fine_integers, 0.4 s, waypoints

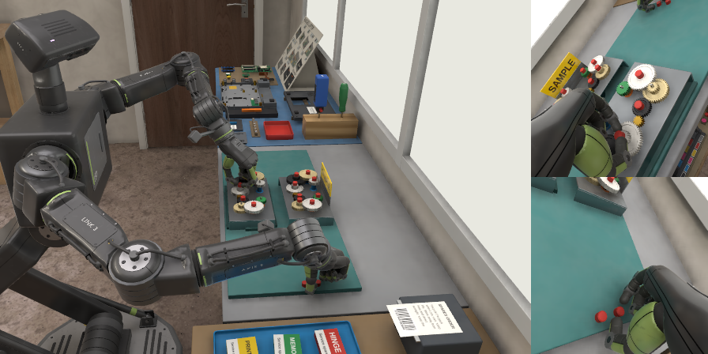R 608 -324 10, 0 0 -100, 65 76 0, 10, tips 18 29 107, 17 65 108, 6 43 74, -10 41 66, -21 39 60. L 459 26 58, -1 0 -100, -87 50 0, 2, tips 18 -34 106, 18 -57 108, 7 -46 63, -10 -43 56, -22 -42 51. Base. Camera 401 -1081 715, 10 87 -49, 99 -10 2
60784,-32446,968,-10784,-29480,-13,993,1789,2932,10684,1741,6535,10799,590,4315,7378,-962,4063,6640,-2141,3872,5974,45919,2637,5813,15698,-27135,-21,250,1818,-3373,10638,1848,-5695,10813,685,-4551,6295,-992,-4348,5567,-2220,-4216,5087,0,0,0

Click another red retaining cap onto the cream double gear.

60783,-32456,977,-10788,-29476,-10,167,1788,3364,10678,1827,5664,10805,586,4334,7410,-964,4069,6647,-2123,3867,5976,45940,2642,5832,15698,-27136,-10,0,1846,-3875,10427,1959,-5104,10507,687,-4553,6287,-999,-4365,5534,-2189,-4218,5092,7,23,2
